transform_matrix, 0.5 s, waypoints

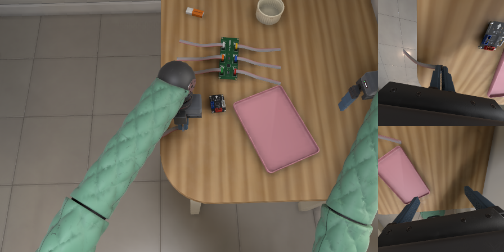R 807 -365 189, 0 0 -100, 0 -100 0, 110. L 872 89 54, -15 -3 -99, -15 -99 5, 5. Camera 524 124 928, 36 -5 -93, -16 -99 0
right matrix: 1.000 0.000 -0.001 0.807 0.000 -1.000 -0.001 -0.365 -0.001 0.001 -1.000 0.189; gripper: 0.110
left matrix: 0.976 -0.154 -0.154 0.872 -0.160 -0.987 -0.027 0.089 -0.147 0.051 -0.988 0.054; gripper: 0.005

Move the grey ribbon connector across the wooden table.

right matrix: 1.000 0.000 -0.001 0.808 0.000 -1.000 -0.001 -0.365 -0.001 0.001 -1.000 0.189
left matrix: 0.871 -0.299 0.389 0.815 -0.241 -0.952 -0.191 0.053 0.428 0.073 -0.901 0.051; gripper: 0.000
